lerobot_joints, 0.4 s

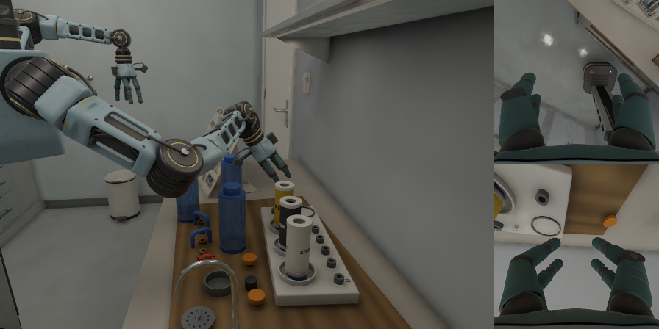R joints 42 39 -37 89 26 -83 -37, 624 -323 139, 50 -23 -83, 44 90 1, 44, tips 19 -30 131, 19 30 131, -19 31 131, -19 -30 131. L joints -23 130 27 103 -55 81 -62, 448 319 325, 0 0 -100, 0 -100 0, 112, tips 19 66 131, 19 -66 131, -19 -66 131, -19 66 131. Torso joints 750. Base. Camera -50 -930 470, 63 71 -32, 74 -67 0
{"right_j1.pos": 41.7, "right_j2.pos": 38.5, "right_j3.pos": -36.5, "right_j4.pos": 89.2, "right_j5.pos": 26.2, "right_j6.pos": -83.2, "right_j7.pos": -37.5, "right_grip.pos": 39, "right_thumb_x.pos": 18.6, "right_thumb_y.pos": -30.1, "right_thumb_z.pos": 130.9, "right_index_x.pos": 18.6, "right_index_y.pos": 29.7, "right_index_z.pos": 131.1, "right_middle_x.pos": -18.6, "right_middle_y.pos": 30.7, "right_middle_z.pos": 130.5, "right_ring_x.pos": -18.6, "right_ring_y.pos": -29.8, "right_ring_z.pos": 131.1, "left_j1.pos": -22.8, "left_j2.pos": 129.8, "left_j3.pos": 26.8, "left_j4.pos": 103.1, "left_j5.pos": -54.9, "left_j6.pos": 80.8, "left_j7.pos": -62.4, "left_grip.pos": 100, "left_thumb_x.pos": 18.6, "left_thumb_y.pos": 66.1, "left_thumb_z.pos": 131.0, "left_index_x.pos": 18.6, "left_index_y.pos": -66.1, "left_index_z.pos": 131.0, "left_middle_x.pos": -18.6, "left_middle_y.pos": -66.1, "left_middle_z.pos": 131.0, "left_ring_x.pos": -18.6, "left_ring_y.pos": 66.1, "left_ring_z.pos": 131.0, "t1.pos": 749.8, "forward.pos": 0.0, "left.pos": 0.0, "turn_left.pos": 0.0}

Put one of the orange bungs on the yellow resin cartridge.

{"right_j1.pos": 49.3, "right_j2.pos": 25.7, "right_j3.pos": -43.3, "right_j4.pos": 60.9, "right_j5.pos": 28.6, "right_j6.pos": -55.5, "right_j7.pos": -61.1, "right_grip.pos": 40, "right_thumb_x.pos": 18.6, "right_thumb_y.pos": -29.9, "right_thumb_z.pos": 130.9, "right_index_x.pos": 18.6, "right_index_y.pos": 30.7, "right_index_z.pos": 131.1, "right_middle_x.pos": -18.6, "right_middle_y.pos": 30.4, "right_middle_z.pos": 130.5, "right_ring_x.pos": -18.6, "right_ring_y.pos": -29.7, "right_ring_z.pos": 130.9, "left_j1.pos": -22.7, "left_j2.pos": 129.7, "left_j3.pos": 26.8, "left_j4.pos": 103.2, "left_j5.pos": -54.9, "left_j6.pos": 80.8, "left_j7.pos": -62.4, "left_grip.pos": 100, "left_thumb_x.pos": 18.6, "left_thumb_y.pos": 66.1, "left_thumb_z.pos": 131.0, "left_index_x.pos": 18.6, "left_index_y.pos": -66.1, "left_index_z.pos": 131.0, "left_middle_x.pos": -18.6, "left_middle_y.pos": -66.1, "left_middle_z.pos": 131.0, "left_ring_x.pos": -18.6, "left_ring_y.pos": 66.1, "left_ring_z.pos": 131.0, "t1.pos": 749.8, "forward.pos": -0.1, "left.pos": 0.0, "turn_left.pos": 0.0}
